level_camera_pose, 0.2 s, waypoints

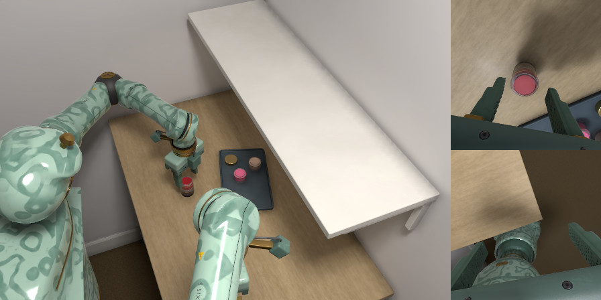R 5 710 329, 0 100 0, 24 0 -97, 110. L -105 960 776, 0 100 2, 61 -1 79, 55. Base. Camera 1033, 1 74 68, 100 -1 0
R501677332500600500524500403110 L474740444500600502561499579055 B500500500

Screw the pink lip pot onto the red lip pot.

R501678332 L479738447499600501514499599055
